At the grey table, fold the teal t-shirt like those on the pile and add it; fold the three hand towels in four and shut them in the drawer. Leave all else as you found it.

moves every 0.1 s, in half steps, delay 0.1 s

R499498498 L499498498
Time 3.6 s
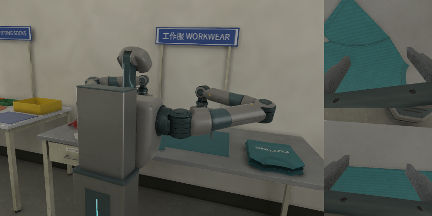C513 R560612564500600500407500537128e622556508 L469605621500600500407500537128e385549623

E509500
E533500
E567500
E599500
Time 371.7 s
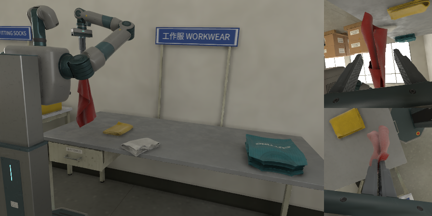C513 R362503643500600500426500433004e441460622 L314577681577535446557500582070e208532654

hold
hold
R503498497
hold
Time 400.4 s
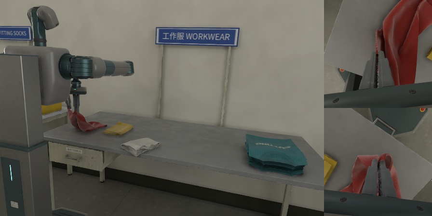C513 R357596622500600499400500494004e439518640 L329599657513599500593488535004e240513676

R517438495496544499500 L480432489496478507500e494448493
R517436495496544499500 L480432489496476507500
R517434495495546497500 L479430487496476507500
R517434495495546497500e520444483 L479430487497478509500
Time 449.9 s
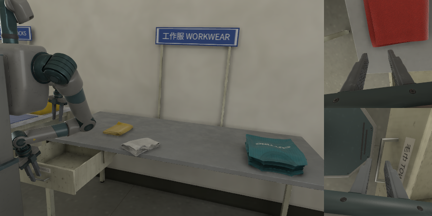C513 R333668528507596526528473592029e392595564 L311621646488599503595512472045e245516627

R501446496471500509503 L508496506
R502436499469500509500 L512496511
R503430503467500510500e559444543 L515496516
R505428509464500511500 L519496521
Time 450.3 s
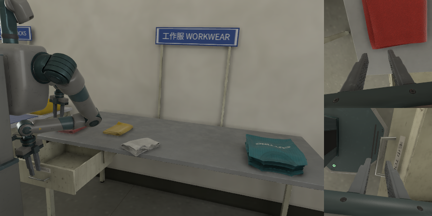C513 R333658528502600508528491595032e400588570 L313621648488599503595512471045e246517628

R507428515464502511505 L522496523500500500503
R506434521469504509500 L525496526
R507440529477508507500 L527496525501500502500
R510448545486514502500 L528496529
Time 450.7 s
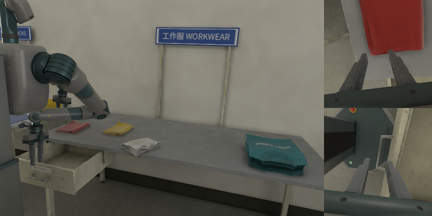C513 R334647532497599490530511595037e411578576 L316621653488599503595512471048e251517629

R512454561494518500505 L530498531503500503500
R513458576498522499500 L533498534
R514460588499522498500e542444521 L538500535503500503500
R515464596499522496500e540442521 L538498536501500504503
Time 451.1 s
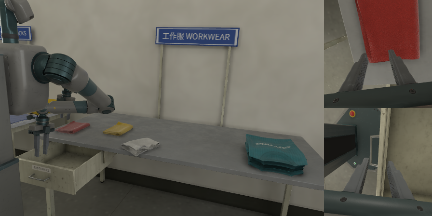C513 R336639544496599487541514590042e419570579 L322621659486599504595514471048e258518630

R516466600499524496505e537446518 L540500536
R514470600501528498500e537456512 L538500535502500501500
R513470598504534499500e535462506 L538500535502500501500
R513470596506540500500 L539500532505500503500
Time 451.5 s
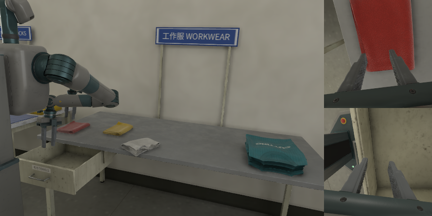C513 R338634561495599487556513582047e424562582 L328621665485599504595516471051e267520631

R513470596508544500503 L539500532
R513472598510546499500 L541504531
R511472599510544499500 L540504534504500501503
R509474600510544499500 L539504532505500503500e562510498
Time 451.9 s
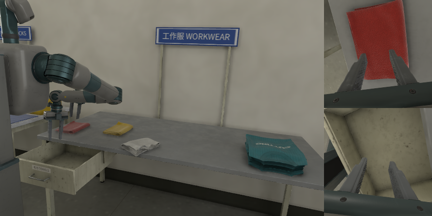C513 R340629578493600493575509565050e429557582 L335622671484599505594517472051e276522632

R509476600510544499503 L537504531
R511480597510544499500 L535506527505500503500
R511482597510544499500 L533506526
R510486595510544499500 L532506522
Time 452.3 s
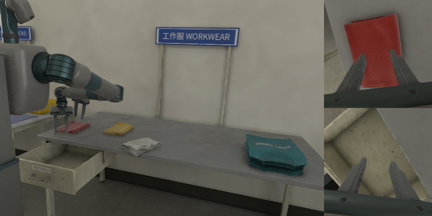C513 R342626596493600500590506544053e430555583 L341623676482598507594519472054e285524631

R509488591508542500500 L529506520504502501500
R506492588505540503500e495492506 L527508519505500503500
R505498584502538508503 L524510516505500503500
R502502581501536510500 L521510514507498502500
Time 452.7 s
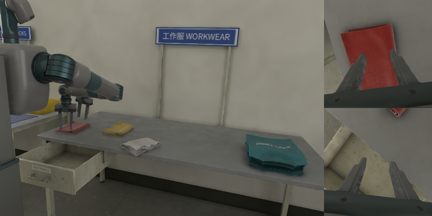C513 R343625610493600504597506524053e429554584 L345625680481598509594520472054e290526631

R501506577500532513500 L521510513
R499510573498530513500 L518512511506498500500
R498512570498530513500 L517514509506498500500
R499516565497528511500 L515514508
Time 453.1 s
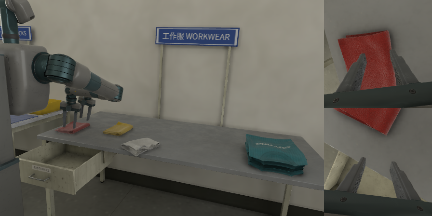C513 R343627625486599505599514502056e428556583 L349628683481597512594522474054e297529629

R498516561497526511500 L514514506504498501500
R497518557497524511500 L512514505504498501500
R497516553499524509500 L509512503504498501500
R498516547499520509500 L507510504504498501500
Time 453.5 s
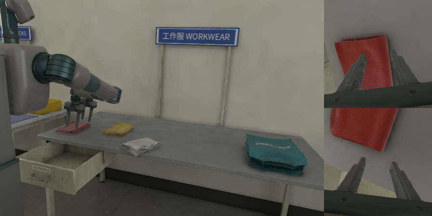C513 R342630635481598504597520487056e425558583 L351631684480597514594523476054e301532628

R496514541500518508500 L507510502504498501500
R498512534500516506500 L504510501
R499510530499514504500 L504508499
R500506519
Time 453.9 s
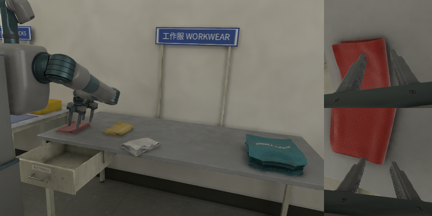C513 R342632642477597506594523477056e422560583 L352633685479597515594524477054e303534627

R500502508501504502500
L501498498
hold
hold
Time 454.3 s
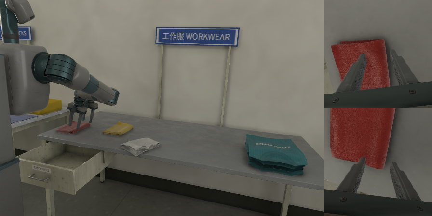C513 R342633643477597506594524475056e422560583 L353633685479597515594524477054e303534627

R499498498
hold
hold
R498498499 L497496497
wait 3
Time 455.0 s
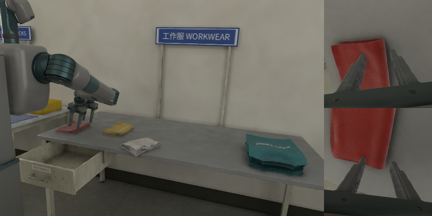C513 R342633643477597506594524475056e421560583 L352633685480597515594524477054e303534627

R499504498 L499504496
R499512498 L499512496
R499522496 L499522496
R499530496 L499528498
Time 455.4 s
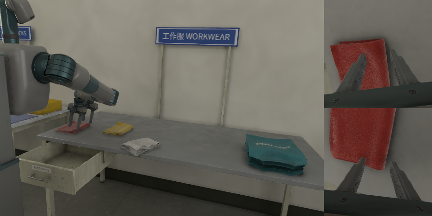C513 R342635643477597506594524475056e421561583 L352635685479597515594524477054e303536627

R499534496 L501532496
R501534498 L499534496
R501530498 L499530496
R499522498 L498522499
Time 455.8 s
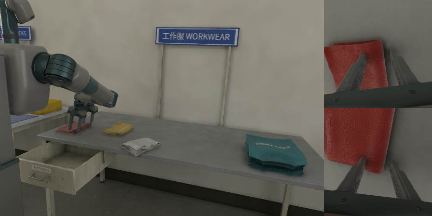C513 R342641643476597506594524475056e420564582 L352641685479597515594524477054e305540625

R499514498 L499514496502500499500
hold
hold
hold
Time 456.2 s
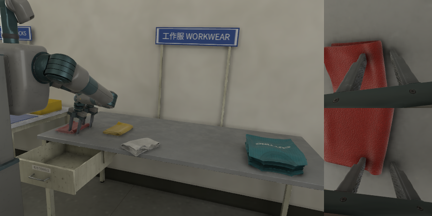C513 R341642643477597506594524475056e419565582 L352642685480597516594524477054e306541625

R498504499501500502495 L498504499501498502497
R496504499501500504490 L496504499502498506492
R494502500502500506500 L492502500502498508500
R492502500502500508495 L491502499502500508495
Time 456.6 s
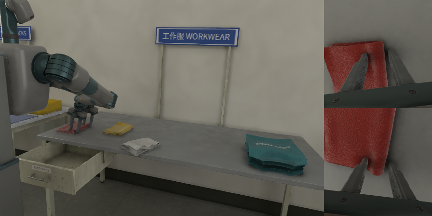C513 R341642643475597507593526475046e419565582 L352642685478596516594526478046e307542624

R490502501503500510500 L489502499502500508500
R492500500503500510495 L487502500502500508494
R490502501503500510500 L485502500503498510500
R490500501503500510494 L488500502504498511495
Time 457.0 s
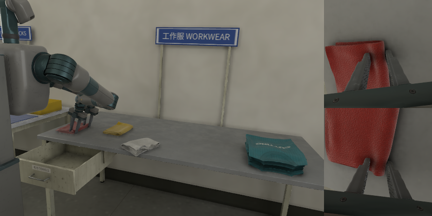C513 R340642644470595508592531476036e421567580 L351642685474595517593530479035e309542623

R490502501504500511500 L488502502504498513500
R492500500504500513495 L489502499504498513495
R492500500505500515500 L487502500505498515500
R491500499503500516495 L489502499505498515495
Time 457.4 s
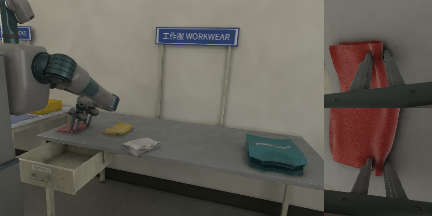C513 R339642644464593510590538477026e423569578 L350642686466592519591537480026e315544621

R489500499504500520500 L485502500506498519500
R492500500504500520500 L487500500506498519500
R494500500505500515500 L487502500505500515500
hold
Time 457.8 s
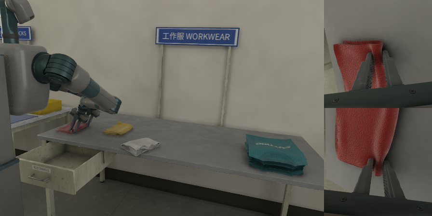C513 R338642644454588512585547478022e427572575 L350642686457588521587547482021e324548616

hold
R496504499500500500490 L489504499501500502490
R496504499500500500490 L489504499501500502490
R499504498500500500493 L489504499502500501490
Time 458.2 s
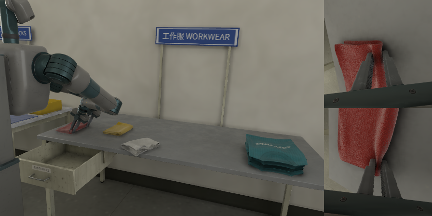C513 R337642644453587513585549478013e427573574 L349642686456587521586548482015e326549614

R499502498500500500493 L493500496502500499493
R499504498499500498493 L493500496500500500493
R499506498498500499495 L493502498500500500494
R501504496498500499495 L497502497500500500494
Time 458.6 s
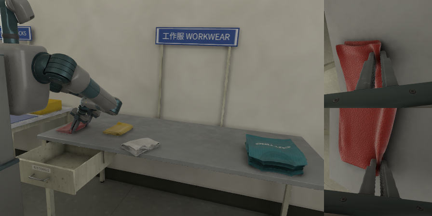C513 R337642645453587513584549478009e427573575 L349642686455587521586548482011e325549614

R501504496498500499495 L497502497499500498495
hold
R501506496499500498500
hold
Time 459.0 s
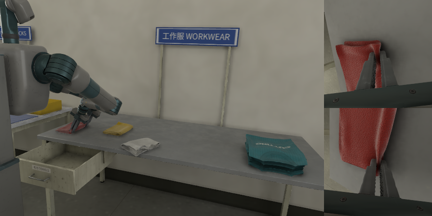C513 R337642645453587512584549478009e427573575 L349642686455587521586548483011e326549614

hold
hold
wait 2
R499498498497500497500 L494496495499500496500
R497492497498500494500 L493488496496500495500
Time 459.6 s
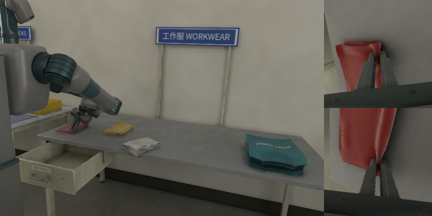C513 R337642645453587513584549478009e427573575 L349642686455587521586548483011e325549615

R495484497497500490500 L491482499494500494500
R493478498497500489500 L489476497493500492500e476472524
R491470499497500489500 L489470497493500490500
R491464499497498489500 L488464495490500488500
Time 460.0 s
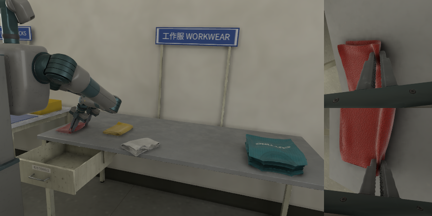C513 R336639645458590511587544477009e425569577 L348639686459589518588544481010e319543619

R491462497498498486500 L488460495488500487500
R493460496497498484500 L488458495488500487500
R493458496495500483500 L488456495488500487500
R494454495495498483500 L488454495490498486500
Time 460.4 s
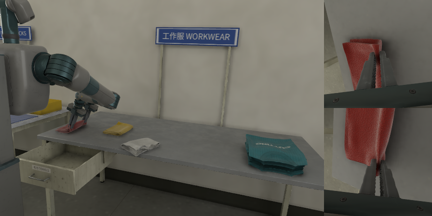C513 R335632645465593509590536478009e422564582 L346632686466593512591536478010e310537624

R496452493495496483500 L486450494492496486500
R497448490497494482500 L485446492493494485500
R498442488497492482500 L483442491495492485500
R498438486497490482500 L479438487497492484500
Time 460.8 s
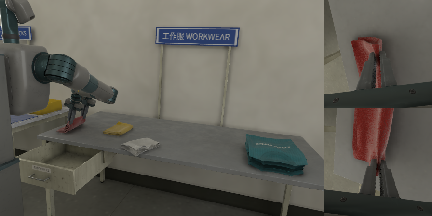C513 R334624644474596506594527479009e418556586 L344624686474596507594527480010e300529629

R497434482497490482500 L478434484497490484500e430452517
R496436480497490482500 L480434481497490482500e431450515
R497440478499490482500 L481440479495490483500e431462508
R498448473499488482500e481470512 L482448476495488483500e433470508
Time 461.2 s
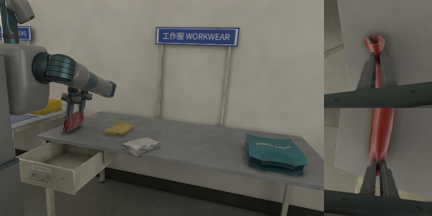C513 R334613641483599504597517484009e415548590 L340613683483598505597517485010e286520631

R499458469499482484500e483464513 L486458473497484484500
R502468466498478486500e489464512 L488468468498478488500
R512476459498470488500 L490474461499472490500
R523478451498466492500 L492478452500466492500
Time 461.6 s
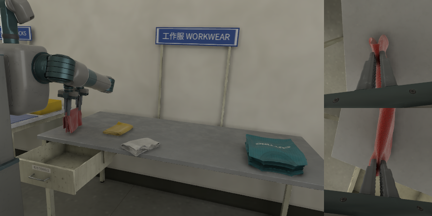C513 R334607636491600502600509496009e414542592 L338607679491600502599509496010e275516632

R537482443498462492500 L489480443500462494500
R546482438500462494500 L488480435500462494500
R553484434500462494500 L488482426498462494500
R559486432500462492500 L489486422498462494500
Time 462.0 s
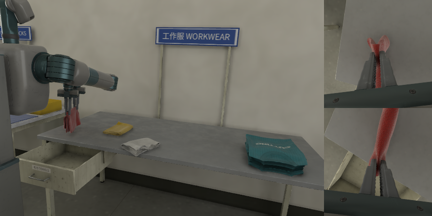C513 R339605627494600501599505515009e419540591 L336605670494600502599506515010e268513632

R561488433498460492500 L489488417498462492500e456486494
R560490436498460492500 L491490415498460492500
R555492439498460492500 L491492415500460494500
R549494441500460494500 L491496415500462494500
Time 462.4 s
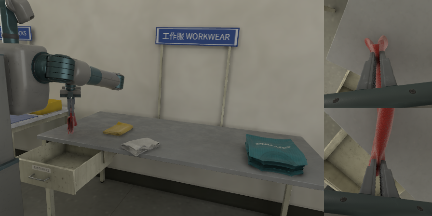C513 R351603615499600500592501539009e431537587 L334603655499600501592501540009e257510630

R544498445501462496500 L491498417501464496500
R540500446503464495500 L490498417501464496500
R539502448503464495500 L493500416501464498500e480496496
R539502448503464497500 L493500416503464497500e491496497
